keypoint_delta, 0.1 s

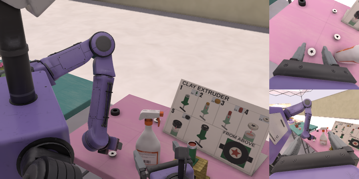R 54 508 616, -26 7 96, 96 -8 26, 94. L -96 811 1035, 23 68 70, 95 0 -31, 56. Base. Camera 875, 0 47 88, 100 0 0

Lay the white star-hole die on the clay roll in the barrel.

R500500500 L499519504497499503495499500 B500500500
